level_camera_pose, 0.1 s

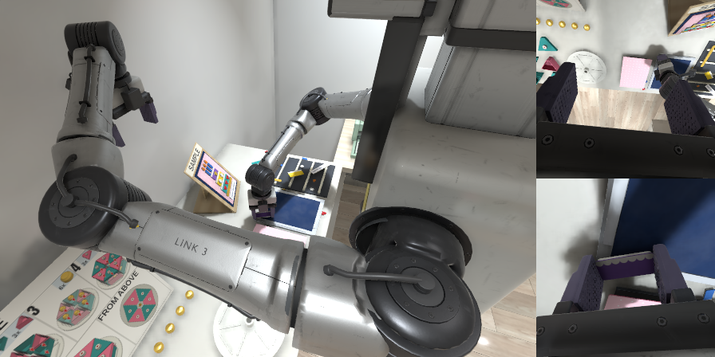R -45 732 629, 1 100 0, 99 -1 11, 55. L -316 298 515, 0 100 0, 40 0 92, 94. Base. Camera 763, -2 67 74, 100 4 0
R489683407501600500599499511055 L421574379500600500540500592094 B500500500

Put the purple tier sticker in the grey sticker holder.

R489679412501600500598499519045
